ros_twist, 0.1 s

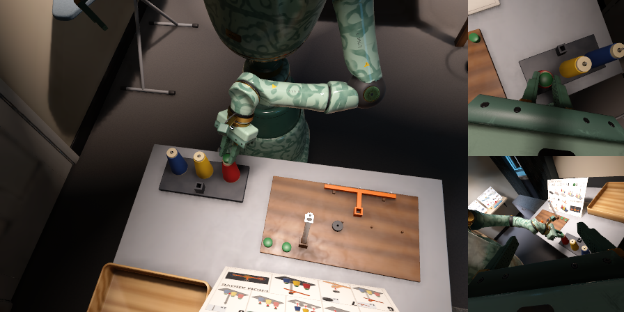R 400 -73 516, 7 91 -40, 96 -18 -23, 110. L 415 189 140, 50 -2 -86, -7 -100 -2, 25. Base. Camera 719 589 1020, -31 -38 -87, -64 76 -10

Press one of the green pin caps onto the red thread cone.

right_twist: {linear: {x: 0.000, y: 0.000, z: 0.000}, angular: {x: 0.00, y: 0.00, z: 0.00}}
right_gripper: {position: 0.110}
left_twist: {linear: {x: -0.001, y: 0.000, z: -0.021}, angular: {x: 0.00, y: 0.00, z: 0.00}}
left_gripper: {position: 0.000}
cmd_vel: {linear: {x: 0.000, y: 0.000}, angular: {z: 0.00}}
